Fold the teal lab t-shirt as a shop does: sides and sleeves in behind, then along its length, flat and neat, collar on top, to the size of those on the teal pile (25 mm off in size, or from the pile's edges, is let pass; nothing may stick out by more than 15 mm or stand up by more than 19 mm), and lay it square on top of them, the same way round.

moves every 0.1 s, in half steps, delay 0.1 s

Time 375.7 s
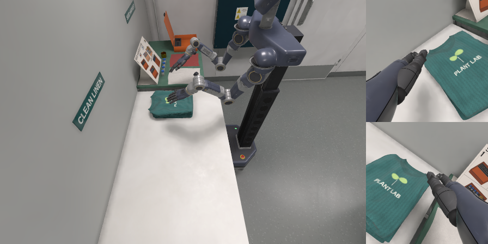C551 R494699544505598479401502484030t555604574i527643596m504653602r482645598l460623585e575699566 L493698462505598521598499483030t555396574i527356596m504346602r483355597l460378586e571698462

R548478496 L548478501
R548476496 L547478502
R546478495 L546478500
R544480495 L544478502
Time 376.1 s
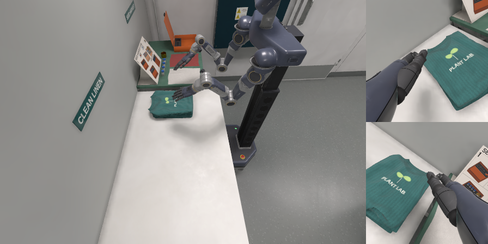C551 R504694543504598480401501484030t555604574i527643596m504653602r482645598l460623585e578701564 L503694462505598521599499483030t555396574i527356596m504346602r483355597l460378586e575700461

R538482497 L538482501
R532484499 L531486501
R519490498 L518492501
hold
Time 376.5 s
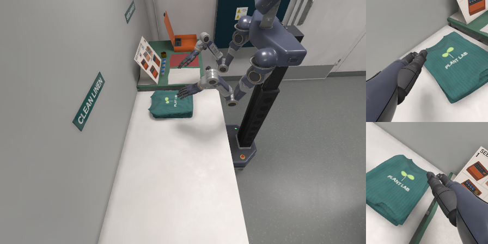C551 R512690543504598479401501484030t555604574i527643596m504653602r482645598l460623585e580702564 L511690462505598521598499483030t555396574i527356596m504346602r483355597l460378586e577701461

hold
hold
hold
L503498498
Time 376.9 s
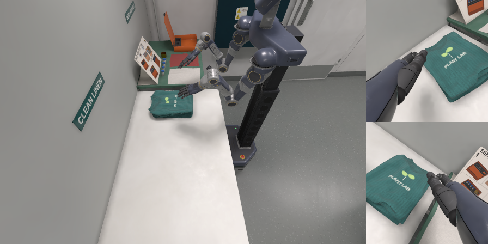C551 R513690543505598479401502484030t555604574i527643596m504653602r482645598l460623585e580702564 L512690463505598521598498483030t555396574i527356596m504346602r483355597l460378586e577701461

hold
hold
hold
hold
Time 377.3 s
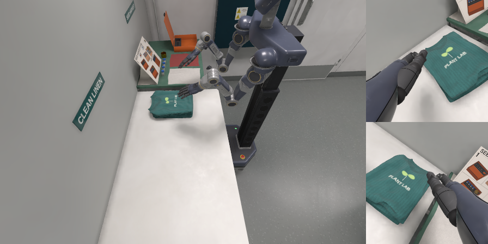C551 R513690543505598479401502484030t555604574i527643596m504653602r482645598l460623585e580702564 L512690462505598521598498483030t555396574i527356596m504346602r483355597l460378586e577701461

hold
hold
hold
hold
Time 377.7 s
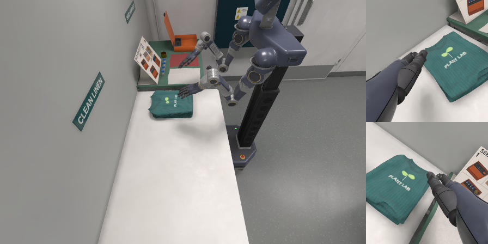C551 R513690543505598479401502484030t555604574i527643596m504653602r482645598l460623585e580702564 L512690462505598521598498483030t555396574i527356596m504346602r483355597l460378586e577701461

done
